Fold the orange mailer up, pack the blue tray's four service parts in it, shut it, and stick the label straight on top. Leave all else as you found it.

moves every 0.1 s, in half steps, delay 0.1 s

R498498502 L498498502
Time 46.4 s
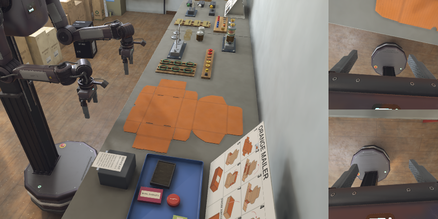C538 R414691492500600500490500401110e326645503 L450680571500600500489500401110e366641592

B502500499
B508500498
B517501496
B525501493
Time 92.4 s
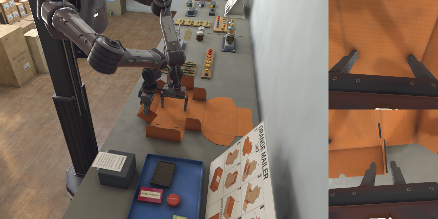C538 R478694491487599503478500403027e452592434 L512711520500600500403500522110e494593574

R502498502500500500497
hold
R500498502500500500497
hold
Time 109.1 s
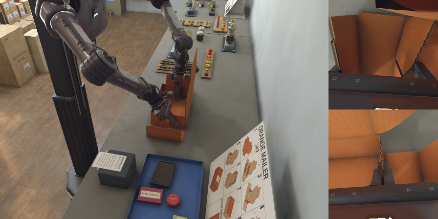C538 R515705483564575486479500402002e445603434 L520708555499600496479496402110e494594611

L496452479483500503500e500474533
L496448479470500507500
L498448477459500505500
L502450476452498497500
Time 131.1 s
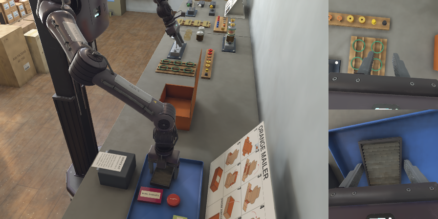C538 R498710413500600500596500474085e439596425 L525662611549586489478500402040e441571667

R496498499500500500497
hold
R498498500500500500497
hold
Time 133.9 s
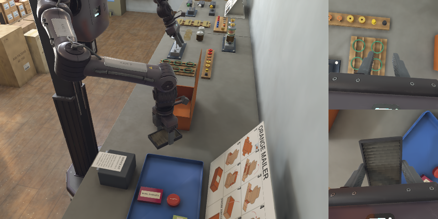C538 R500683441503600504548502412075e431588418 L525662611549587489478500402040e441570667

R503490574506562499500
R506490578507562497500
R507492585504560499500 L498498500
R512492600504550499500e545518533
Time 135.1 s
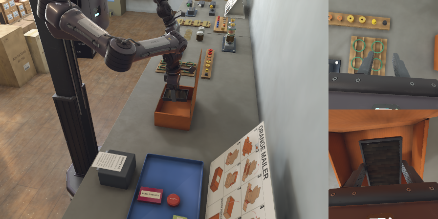C538 R514681511512599504478507403075e460598448 L525662612549587489478500402040e441570667

R520564583497498508500
R510588547496498513500
R502602513495500515500
R496592497498500512500
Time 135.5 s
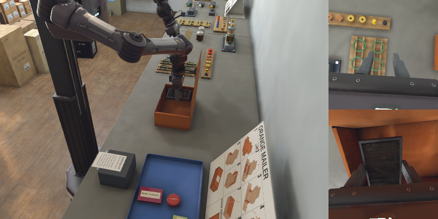C538 R518697527504600501478502402075e467602473 L525662612549587489479500402040e441571667

R495568493499500504510
R495538493
hold
R496500497500500500500
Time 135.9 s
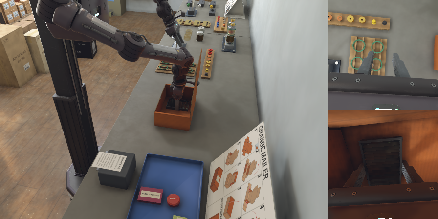C538 R518710526500600500478500402075e465607485 L525662612549586489478500402040e441571667

hold
hold
hold
R496496497
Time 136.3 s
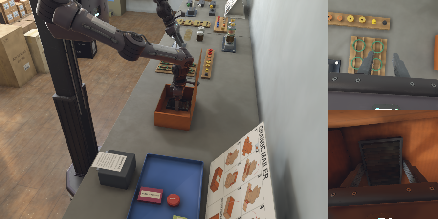C538 R518710526500600500478500402085e465607486 L525662612549587489478500402040e441571667

hold
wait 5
R496498497
hold
hold
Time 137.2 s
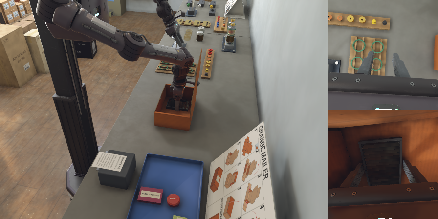C538 R518710526500600500478500402085e465607486 L525662612549587489478500402040e441571667

R496460499501500494500
R496418499502500488500
R496402491505500485490
R492396476505500485500
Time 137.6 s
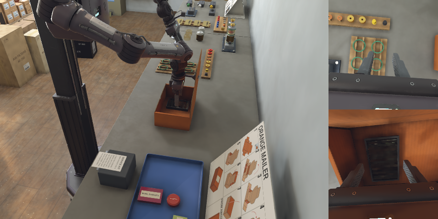C538 R518699526506600501478502402085e466606477 L525662612549587489478500402040e441571667

R486398455505502485500
R476436416
R468478383502500500500
R463498369501500506500
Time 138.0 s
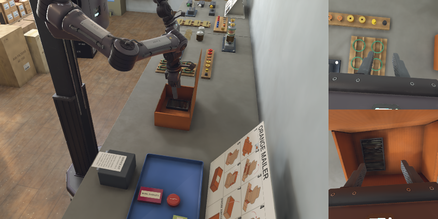C538 R514682513514599504478507403075e462601455 L525662612549586489478500402040e441571667

R463498369501500506500
R462498371
R462500371501498504500
R462500371e435474433
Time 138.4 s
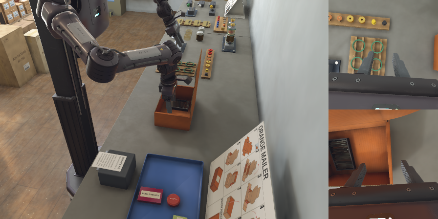C538 R505682480510599505478507403075e444598430 L525662611549587489478500402040e441571667

R465498370499500504500e439470444
R469498370499498506500e443474455
R471500369e450476464
R471500369497498504500
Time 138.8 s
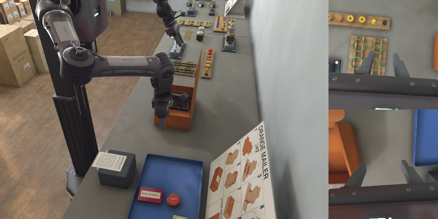C538 R499682455507600505479506402075e433593421 L525662612549587489478500402040e441570667

R471500369495498503500
R473500369497496504500
R473500369497496506500
R471500369
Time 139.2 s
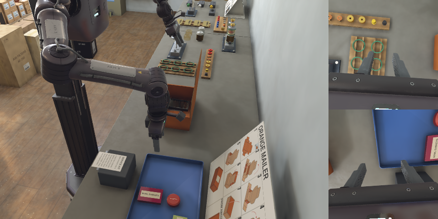C538 R493682422503600503482503402075e421588414 L525662611549586489478500402040e441570667

R473502371497498504500
R472510373495496503500
R474530386495496503500e523504508
R480570419e545524518
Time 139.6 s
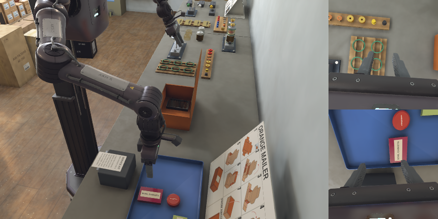C538 R487684397501600501484501401075e420587414 L525662611549586489478500402040e441570667

R492592456498498502500
R497562485
R498520500
hold
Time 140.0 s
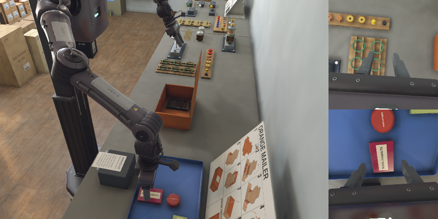C538 R486699388500600500485500401075e428593418 L526662611549587489478500402040e441571667

hold
hold
hold
R501500504
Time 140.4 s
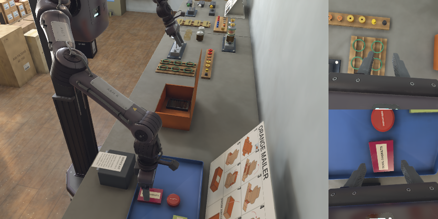C538 R485699388500600500485500401075e428593418 L525662611549586489478500402040e440571667

R501500506
hold
hold
R496502501
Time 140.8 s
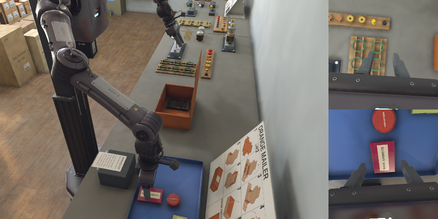C538 R486699389500600500485500401075e428593418 L525662611549587489478500402040e441571667

R498522500
R502544500500502500497
R502546500
R500536502
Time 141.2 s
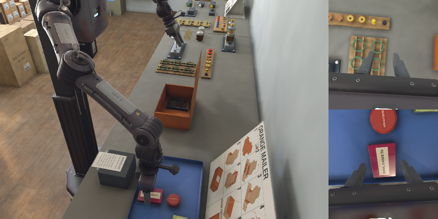C538 R486706389500600500484500401075e431596421 L525662611549586489478500402040e441571667

R498518502
R496504501500500498497
R494496501
R494496501498500500497
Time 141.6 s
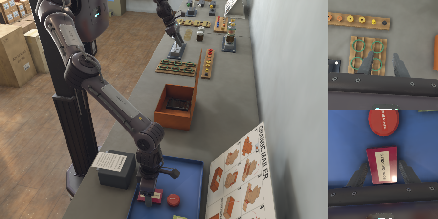C538 R486709389500600500484500401069e434600424 L525662611549586489478500402040e440571667

hold
R499498504500500500497
hold
R498498502500500500497
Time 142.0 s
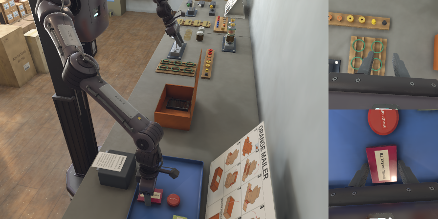C538 R486709389500600500484500401063e434599424 L525662611549587489478500402040e441571667

hold
R498498502500500500497
hold
R498498502500500500497
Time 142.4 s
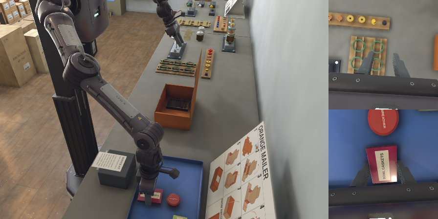C538 R486709389500600500484500401057e434600424 L525662611549586489478500402040e441571667

hold
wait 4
R494496501
hold
hold
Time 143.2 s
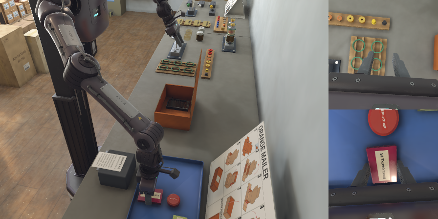C538 R486709388500600499484499401056e434599424 L525662611549587489478500402040e441571667

hold
R497442504
R500390510
R503384537500500498500
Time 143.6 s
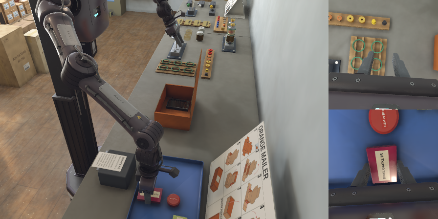C538 R487701389500600499484499401056e427593418 L526662611549587489478500402040e441571667

R508408577503502496500
R518442605
R525474622503502496500
R527488631505504497500
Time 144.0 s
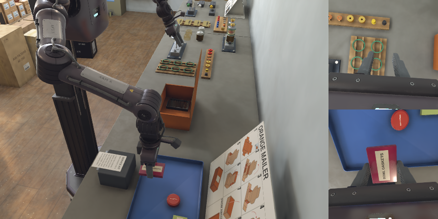C538 R489685403502600500483500401056e420588414 L525662611549586489478500402040e441571667

R525490631505504497500
R525488631503502496500e530512514
R523488630503502496500e538512517
R524488628505502495500e543516522
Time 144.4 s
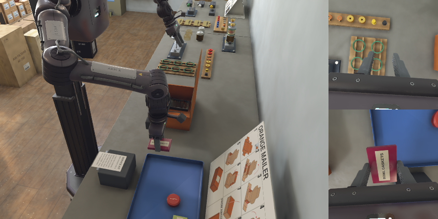C538 R496683436505600502480503402056e425591416 L525662611549587489478500402040e441571667

R524488628505504497500
R524490628503504496500
R526494629e565518544
R528496627501500496500e576506552
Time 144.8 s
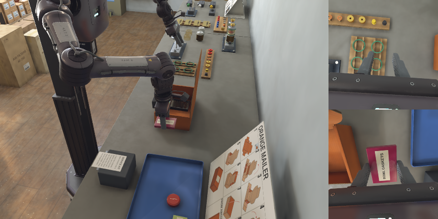C538 R502681464508600504478506403056e437596424 L525662612549586489478500402040e441571667

R532498626501500496500e580500561
R530500625501500496500e576508573
R530500625e571512582
R528500625501500496500e567512591
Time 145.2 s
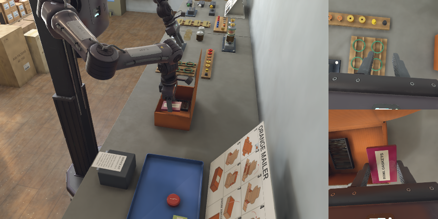C538 R508681489510599504478507403056e450596435 L525662612549587489478500402040e441571667

R529502623
R530516617498500500500
R526534606497500504500
R515566566496500509500
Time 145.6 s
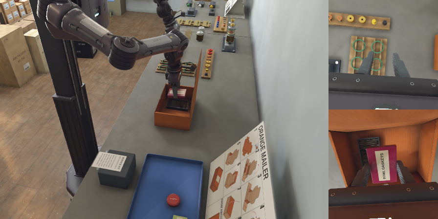C538 R516682516511599504478506403056e464599457 L525662612549586489478500402040e441571667

R504594525495500515500
R499592504498500514500
R496570497499498508512
R495542493
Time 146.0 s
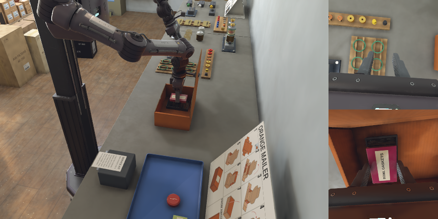C538 R518700526501600500478501403056e467604478 L525662612549587489479500402040e441571667

hold
R496500497
hold
hold
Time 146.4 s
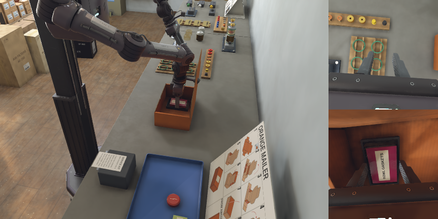C538 R518706526500600500478500402068e466606482 L525662612549586489478500402040e441571667

hold
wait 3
R497498495
hold
hold
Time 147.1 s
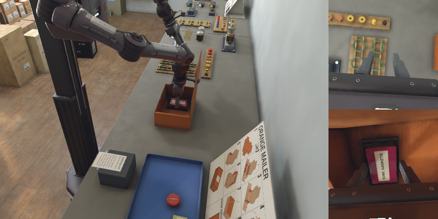C538 R518706525500600500478500402068e466606482 L525662612549587489478500402040e441571667

R496454499501502492500
R496410497503502484500
R495400483505500483497
R484410452505500485500
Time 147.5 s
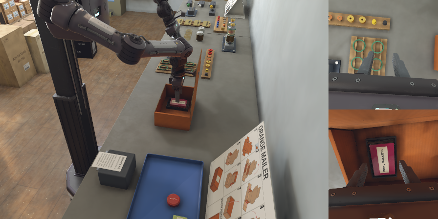C538 R518694525508600501478503403068e466604473 L525662612549587489478500402040e441571667

R476430418504500491500
R469464391
R462490371502500502500
R461500367501500504500
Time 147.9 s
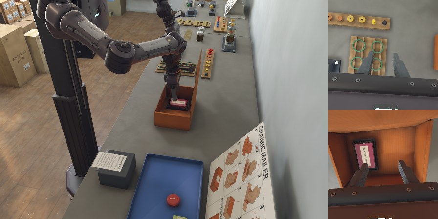C538 R512682502513599504478507403065e456601444 L525662612549586489478500402040e441571667

R463500367501500506500
R463498369501498506500
R465498370499490504500
R475500369499472504500
